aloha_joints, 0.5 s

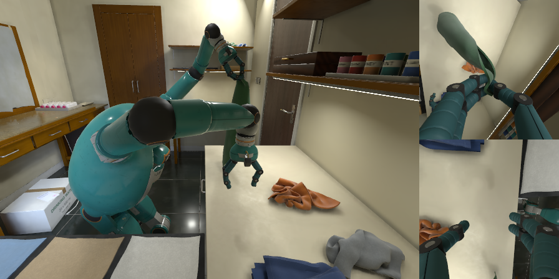R joints 138 73 -105 102 -65 81 45, 504 -214 977, 0 0 -100, -99 -11 0, 69, tips 0 -44 145, 12 43 147, -12 42 147. L joints 154 72 -71 90 102 -101 -106, 507 174 1308, 59 -11 -80, 78 35 52, 0, tips 0 5 146, 12 -6 147, -12 -4 147. Torso joints 398. Base. Camera 432 -778 1347, -6 93 -36, 100 7 1
[2.681, 1.252, -1.232, 1.570, 1.774, -1.755, -1.844, 0.00, 0.000, 0.005, 0.146, 0.012, -0.006, 0.147, -0.012, -0.004, 0.147, 2.416, 1.278, -1.824, 1.781, -1.142, 1.413, 0.788, 0.55, 0.000, -0.044, 0.145, 0.012, 0.043, 0.147, -0.012, 0.042, 0.147, 0.398, 0.000, 0.000, 0.000]

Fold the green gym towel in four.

[2.654, 1.252, -1.198, 1.563, 1.778, -1.764, -2.128, 0.00, 0.000, -0.024, 0.126, 0.012, 0.019, 0.133, -0.012, 0.020, 0.133, 2.416, 1.278, -1.824, 1.782, -1.143, 1.413, 0.788, 0.56, 0.000, -0.044, 0.145, 0.012, 0.043, 0.147, -0.012, 0.043, 0.147, 0.398, 0.000, 0.000, 0.000]
